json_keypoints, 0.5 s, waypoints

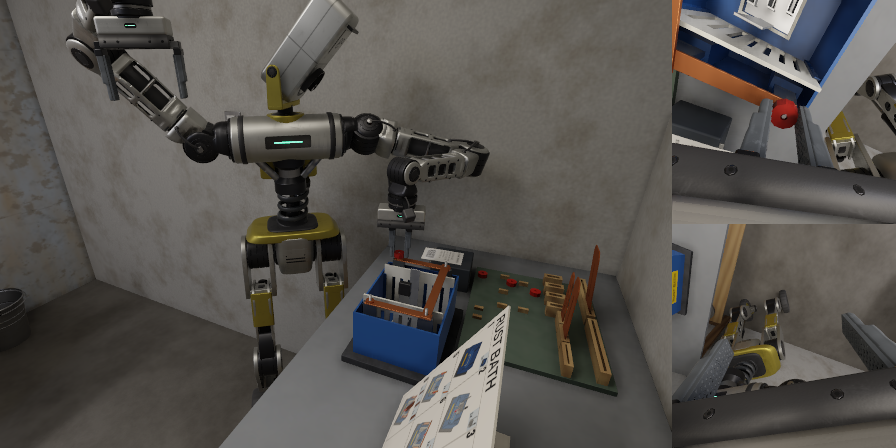R 314 -255 564, 0 0 -100, 0 -100 0, 110. L 289 253 169, 0 0 -100, -38 -93 0, 24. Base. Camera 1074 -31 601, -91 14 -39, 16 99 -2
{"right": {"points": [313.4, -255.0, 684.2, 313.7, -190.0, 564.2, 313.4, -320.0, 564.2]}, "left": {"points": [289.1, 253.4, 289.3, 280.8, 233.1, 169.3, 297.5, 273.8, 169.4]}, "base": [0.0, 0.0, 0.000]}

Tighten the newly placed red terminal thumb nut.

{"right": {"points": [313.4, -255.0, 684.3, 313.7, -189.9, 564.3, 313.4, -319.9, 564.2]}, "left": {"points": [288.9, 253.4, 289.4, 276.5, 224.8, 169.3, 301.4, 282.3, 169.4]}}
